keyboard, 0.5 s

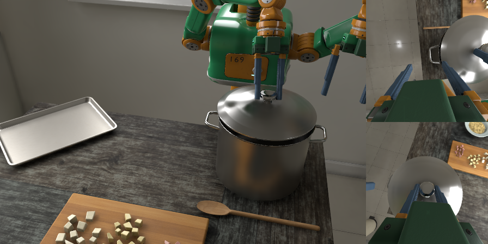R 209 465 773, -2 86 -52, -100 0 5, 40. L 387 456 760, -16 96 -23, -97 -11 23, 80. Camera 720, 0 58 82, 100 0 0

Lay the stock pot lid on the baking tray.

R> r9 s1 x10
